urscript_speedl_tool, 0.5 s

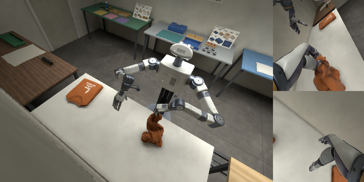R -58 849 547, 0 100 0, -54 0 -84, 96, tips 15 -12 123, 21 106 124, 4 106 125, -13 107 122, -28 104 102. L 244 925 528, -17 98 -5, 96 16 -22, 0, tips 14 -43 122, 22 -56 126, 3 -57 126, -12 -49 121, -27 -52 109. Base. Camera 1183, 5 77 63, 100 -7 0

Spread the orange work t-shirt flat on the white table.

speedl(in_tool([0.000, 0.000, -0.086, 0.00, 0.00, 0.00]), a=5) # right
rq_move(0) # right
set_thumb([0.000, 0.000, 0.000]) # right
set_index([0.000, 0.000, 0.000]) # right
set_middle([0.000, 0.000, 0.000]) # right
set_ring([0.000, 0.000, 0.000]) # right
set_little([0.000, 0.000, 0.000]) # right
speedl(in_tool([-0.008, -0.014, -0.086, 0.00, 0.00, 0.00]), a=5) # left
rq_move(255) # left
set_thumb([0.000, 0.000, 0.000]) # left
set_index([0.000, 0.000, 0.000]) # left
set_middle([0.000, 0.000, 0.000]) # left
set_ring([0.000, 0.000, 0.000]) # left
set_little([0.000, 0.000, 0.000]) # left
set_base([0.000, 0.000, 0.000])
